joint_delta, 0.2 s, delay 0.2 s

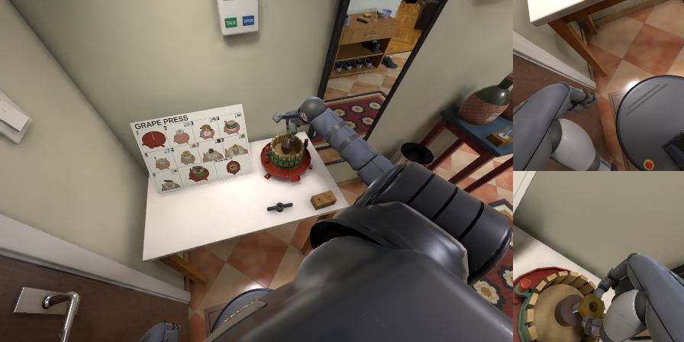R joints 0 47 11 99 29 -69 28, 485 -551 181, 3 -2 -100, 88 -47 4, 18, tips 15 22 124, 15 65 126, 7 45 62, -10 42 56, -22 41 51. L joints -35 12 -14 132 8 -85 15, 181 129 60, -48 -8 -87, -87 13 47, 96, tips 15 12 123, 21 -106 124, 4 -106 125, -13 -107 122, -28 -104 102. Torso joints 795. Base. Head -39 53. Camera 90 -76 743, 48 -36 -80, -63 -78 -2

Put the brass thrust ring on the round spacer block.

R513498489484508515483484t502519495i502482495m500500500r499501499l500500500 L500500500500501500500500i500500500m500500500l500500500 B500500500
